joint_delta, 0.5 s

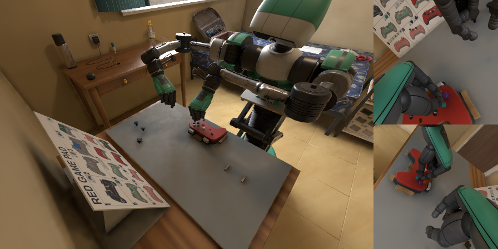R joints 121 77 -98 100 125 -75 -58, 499 -289 117, 0 0 -100, 19 98 0, 8, tips 15 31 124, 15 63 125, 6 44 74, -10 40 66, -22 39 59. L joints 111 -1 -91 98 58 -93 98, 463 -158 76, 0 0 -100, -100 0 0, 0, tips 15 -41 124, 17 -51 125, 7 -44 66, -10 -42 59, -22 -41 54. Torso joints 132. Base. Camera 913 213 564, -54 -52 -67, -68 73 -2

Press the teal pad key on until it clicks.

R499499499498500500499501t500500500i500500500m500500500r500500500l501500500 L486513487526486501517501t501494498i501506498m500500500r500500500l501500501
